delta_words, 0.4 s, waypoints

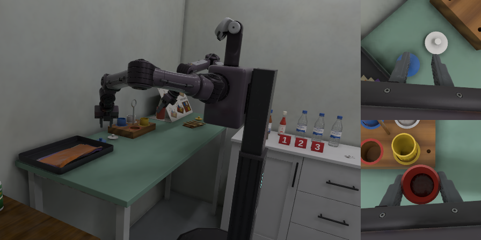R -90 350 1568, -51 84 18, 34 0 94, 53. L -346 393 1308, -15 84 53, 96 -1 29, 34. Base. Camera 489, 2 25 97, 100 -8 0

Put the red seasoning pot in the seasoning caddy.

R right 0 close 10 L left 11 down 17 near 33 ccw 4 B500500500
